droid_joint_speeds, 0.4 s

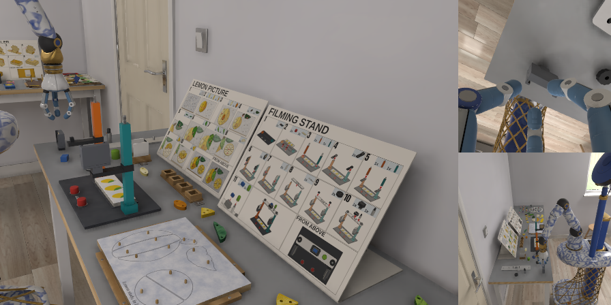R joints -28 24 2 127 -2 29 123, 370 179 125, 0 0 -100, -3 -100 0, 34, tips 0 -25 146, 22 13 147, -22 12 146. Torso joints 589. Base. Camera 167 -1270 476, 51 79 -33, 85 -53 4

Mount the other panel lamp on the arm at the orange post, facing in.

[-0.01, 0.09, -0.01, 0.01, 0.00, -0.09, 0.00, 0.76, 0.000, 0.000, 0.000, 0.000, 0.000, 0.000, 0.000, 0.000, 0.000, 0.000, 0.000, 0.000, 0.000]
